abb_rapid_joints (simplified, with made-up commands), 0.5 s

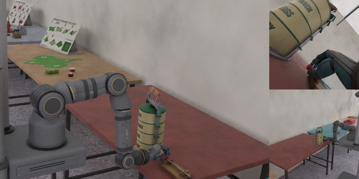R joints 1 74 -12 106 -5 -87 12, 566 -65 795, 77 0 -64, 64 0 77, 10, tips 13 29 104, 18 51 105, 4 52 105. Torso joints 575. Base. Camera -413 -1247 1589, 53 79 -31, 84 -54 8
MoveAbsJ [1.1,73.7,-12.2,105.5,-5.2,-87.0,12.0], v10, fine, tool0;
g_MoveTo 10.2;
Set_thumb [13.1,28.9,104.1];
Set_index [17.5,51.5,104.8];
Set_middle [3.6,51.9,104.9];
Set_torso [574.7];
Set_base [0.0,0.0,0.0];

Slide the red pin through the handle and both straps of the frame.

MoveAbsJ [-0.3,61.6,-14.0,114.9,-7.1,-84.3,13.0], v100, fine, tool0;
g_MoveTo 0.0;
Set_thumb [14.7,44.9,98.0];
Set_index [17.0,40.7,100.9];
Set_middle [3.7,45.8,102.3];
Set_base [0.0,0.1,0.0];
